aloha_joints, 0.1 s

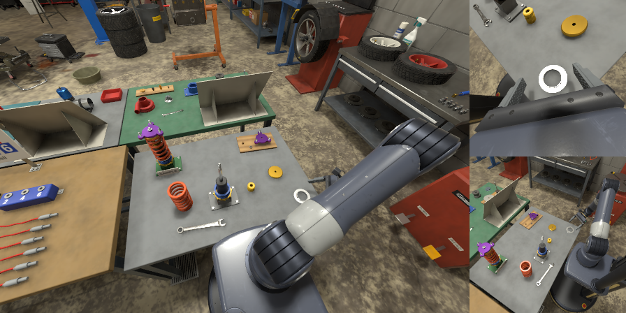R joints 74 64 85 36 72 24, 275 -305 75, 40 63 -67, 84 -54 0, 98. Torso joints 523. Base. Head -16 52. Camera 13 131 802, 60 -17 -78, -27 -96 0
[1.294, 1.110, 1.483, 0.623, 1.258, 0.424, 0.89, 0.523, 0.000, 0.000, 0.000, -0.272, 0.902]

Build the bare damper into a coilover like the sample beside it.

[1.310, 1.138, 1.424, 0.607, 1.285, 0.435, 0.89, 0.523, 0.000, 0.000, 0.000, -0.273, 0.902]
